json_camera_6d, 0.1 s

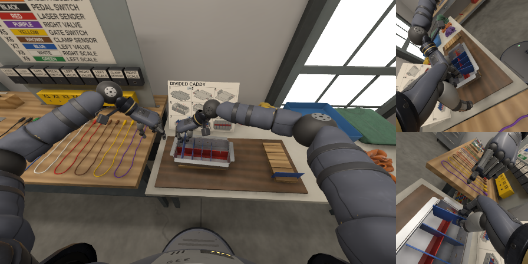R -66 43 638, -8 68 73, -99 -11 -1, 0, tips 16 41 124, 23 54 126, 7 53 125, -10 43 56, -22 42 51. L -187 19 562, 0 68 74, -100 -6 4, 47, tips 15 -4 124, 15 -89 125, 7 -44 75, -10 -40 66, -21 -39 60. Base. Camera 1393, 0 -68 -74
{"right": {"position": [-0.066, 0.043, 0.638], "rotation": [-0.071, 0.728, -0.682, -0.994, -0.107, -0.011], "gripper": 0.000, "thumb": [0.016, 0.041, 0.124], "index": [0.023, 0.054, 0.126], "middle": [0.007, 0.053, 0.125], "ring": [-0.010, 0.043, 0.056], "little": [-0.022, 0.042, 0.051]}, "left": {"position": [-0.187, 0.019, 0.562], "rotation": [-0.071, 0.735, -0.674, -0.997, -0.055, 0.045], "gripper": 0.047, "thumb": [0.015, -0.004, 0.124], "index": [0.015, -0.089, 0.125], "middle": [0.007, -0.044, 0.075], "ring": [-0.010, -0.040, 0.066], "little": [-0.021, -0.039, 0.060]}, "base": [0.000, 0.000, 0.000]}

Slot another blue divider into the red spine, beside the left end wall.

{"right": {"position": [-0.065, 0.054, 0.650], "rotation": [-0.072, 0.727, -0.683, -0.994, -0.106, -0.008], "gripper": 0.000, "thumb": [0.017, 0.053, 0.120], "index": [0.023, 0.048, 0.123], "middle": [0.006, 0.048, 0.122], "ring": [-0.010, 0.043, 0.056], "little": [-0.021, 0.041, 0.051]}, "left": {"position": [-0.187, 0.019, 0.563], "rotation": [-0.071, 0.734, -0.675, -0.997, -0.055, 0.044], "gripper": 0.047, "thumb": [0.015, -0.004, 0.124], "index": [0.015, -0.089, 0.125], "middle": [0.007, -0.044, 0.075], "ring": [-0.010, -0.040, 0.066], "little": [-0.021, -0.039, 0.059]}, "base": [0.000, 0.000, 0.000]}
